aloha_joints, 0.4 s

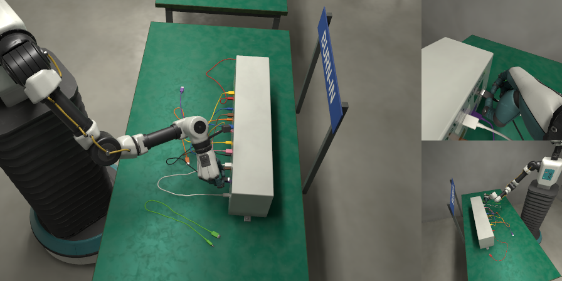R joints 9 34 72 -14 -87 134, 375 -628 107, 32 -33 -89, -66 -75 4, 5, tips 21 32 107, 19 57 109, 6 46 63, -10 44 55, -22 42 51. Torso joints 439. Base. Camera -131 -1110 1344, 39 42 -82, 77 -64 3
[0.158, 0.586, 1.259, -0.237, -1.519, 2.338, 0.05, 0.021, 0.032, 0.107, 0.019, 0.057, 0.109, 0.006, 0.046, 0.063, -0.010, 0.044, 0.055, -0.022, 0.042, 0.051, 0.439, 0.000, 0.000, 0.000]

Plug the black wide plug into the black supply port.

[0.124, 0.604, 1.288, -0.228, -1.481, 2.297, 0.00, 0.018, 0.036, 0.103, 0.020, 0.048, 0.104, 0.006, 0.046, 0.063, -0.010, 0.043, 0.056, -0.021, 0.042, 0.051, 0.439, 0.000, 0.000, 0.000]
